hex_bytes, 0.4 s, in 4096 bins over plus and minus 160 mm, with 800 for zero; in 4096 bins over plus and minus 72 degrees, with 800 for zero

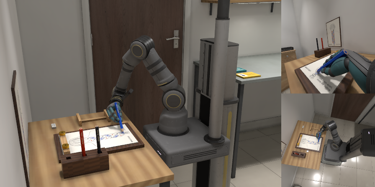R -106 551 1260, 43 51 -74, -73 -29 -62, 3, tips 14 30 105, 18 48 106, 4 42 104. Base. Camera 613, 0 32 95, 100 1 0

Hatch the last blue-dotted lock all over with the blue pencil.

74D88E723800800800FFF800800800800800800800800800800800800
